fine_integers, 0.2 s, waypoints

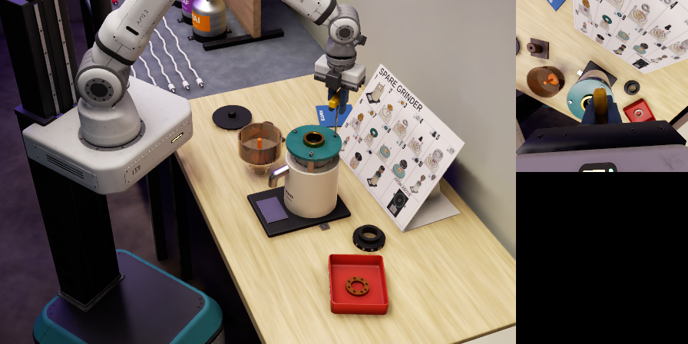R 519 309 301, 1 1 -100, 100 8 1, 16. Base. Camera 1201 -1017 1343, -43 63 -64, 82 57 0
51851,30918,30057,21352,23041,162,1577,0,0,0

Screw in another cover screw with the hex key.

51839,30917,29756,26345,17062,154,38,-2,1,5
